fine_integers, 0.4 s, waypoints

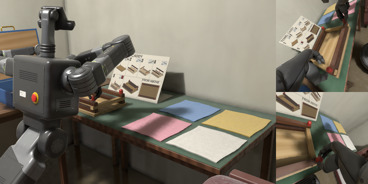R 330 40 872, -1 0 -100, 70 -71 -1, 15, tips 15 30 125, 25 60 126, 6 59 125, -10 43 56, -22 42 51. L 353 360 905, 0 0 -100, -71 71 0, 38, tips 15 -20 124, 24 -73 125, 6 -73 125, -10 -41 66, -21 -39 59. Base. Camera -674 -1133 1349, 73 62 -29, 64 -77 -3
33007,3977,87186,-29013,-11933,94,1463,1524,2996,12461,2477,6028,12588,585,5890,12524,-989,4325,5561,-2206,4183,5073,35310,36012,90494,-11983,29000,-36,3804,1471,-1994,12395,2358,-7321,12526,647,-7276,12492,-1029,-4060,6591,-2112,-3918,5940,0,0,0

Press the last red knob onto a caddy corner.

33065,3970,86589,-29008,-11922,72,51,1828,5406,11660,2080,4436,11990,560,5011,12138,-1026,4273,5583,-2169,4192,5080,35292,36007,90447,-11982,29014,-28,3814,1484,-1936,12399,2423,-7345,12539,600,-7327,12490,-1037,-4065,6550,-2100,-3875,5924,-8,2,0
